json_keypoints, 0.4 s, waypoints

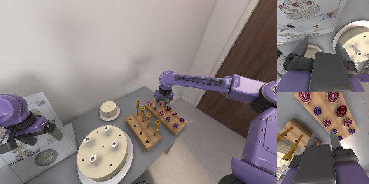R 493 -247 142, 0 0 -100, -10 -99 0, 47. L 399 339 172, 0 0 -100, 0 -100 0, 94. Base. Camera 134 -18 591, 76 -17 -63, -21 -98 0
{"right": {"points": [493.8, -247.0, 261.7, 496.6, -213.2, 141.7, 489.7, -280.1, 141.6]}, "left": {"points": [399.4, 338.6, 291.7, 399.5, 281.6, 171.7, 399.5, 395.6, 171.7]}, "base": [0.0, 0.0, 0.000]}

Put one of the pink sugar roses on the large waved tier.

{"right": {"points": [509.3, -275.4, 220.6, 512.7, -242.2, 100.6, 505.8, -309.2, 100.7]}, "left": {"points": [399.8, 338.6, 291.7, 399.8, 281.7, 171.7, 399.8, 395.7, 171.7]}}
